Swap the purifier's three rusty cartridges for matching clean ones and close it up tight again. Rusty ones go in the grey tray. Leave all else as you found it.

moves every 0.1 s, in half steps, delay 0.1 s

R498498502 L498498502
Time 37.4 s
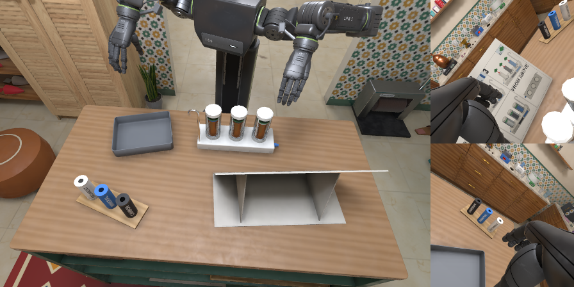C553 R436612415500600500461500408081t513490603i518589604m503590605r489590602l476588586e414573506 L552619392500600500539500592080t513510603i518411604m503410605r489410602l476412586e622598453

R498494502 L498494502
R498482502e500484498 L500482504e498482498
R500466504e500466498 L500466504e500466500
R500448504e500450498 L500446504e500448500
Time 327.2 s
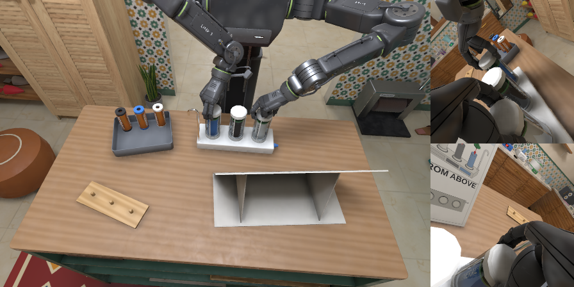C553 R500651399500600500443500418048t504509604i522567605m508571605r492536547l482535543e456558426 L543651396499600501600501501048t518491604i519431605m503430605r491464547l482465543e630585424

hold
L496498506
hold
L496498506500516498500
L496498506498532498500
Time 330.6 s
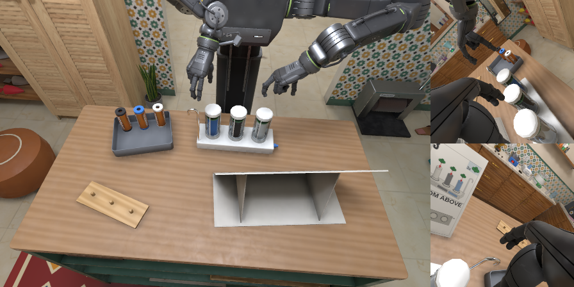C553 R492626400500600500455500411075t512496605i520583606m505583605r492534555l482532550e442543446 L550626396500600501600500500074t513504605i520417606m505417606r492467555l482467550e637578433

hold
hold
hold
hold
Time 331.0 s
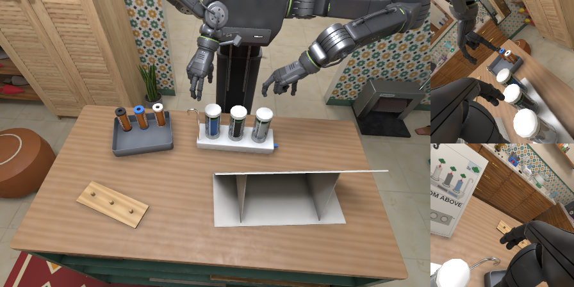C553 R492625400500600500455500411075t512496605i520583606m505583605r492534555l482532550e442543446 L550626397500600501600500500074t513504605i520417606m505417606r492467555l482467550e637578433

done
